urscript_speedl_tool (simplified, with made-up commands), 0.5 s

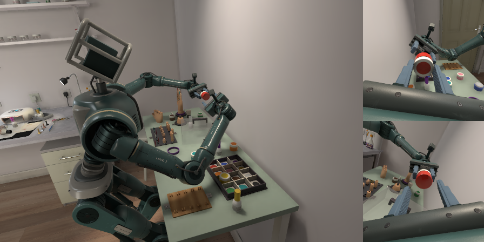R 117 336 1003, -25 0 97, 74 -64 20, 57. L 98 335 1078, 26 0 -97, -92 29 -25, 41. Base. Camera 596, -3 41 91, 100 7 0

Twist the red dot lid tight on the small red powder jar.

right: speedl(in_tool([0.001, 0.003, 0.070, 0.00, 0.00, 0.00]), a=5)
right: rq_move(124)
left: speedl(in_tool([0.000, 0.000, 0.000, 0.00, 0.00, 0.00]), a=5)
left: rq_move(172)
set_base([0.000, 0.000, 0.000])
